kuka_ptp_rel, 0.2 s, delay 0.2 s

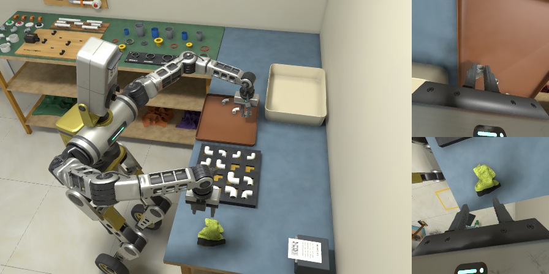R joints 118 17 -119 69 -58 82 -62, 533 -110 184, 0 0 -100, 97 26 0, 55. L joints 105 73 -113 72 -83 83 -81, 442 532 73, 1 0 -100, -98 -20 -1, 17. Torso joints 361. Base. Camera 855 -704 1292, -31 61 -73, 90 44 -2

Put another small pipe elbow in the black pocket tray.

L: PTP_REL {A1 -0.88, A2 -3.62, A3 1.36, A4 5.94, A5 -0.36, A6 -0.53, A7 10.04}
L: GRIP(0.0)
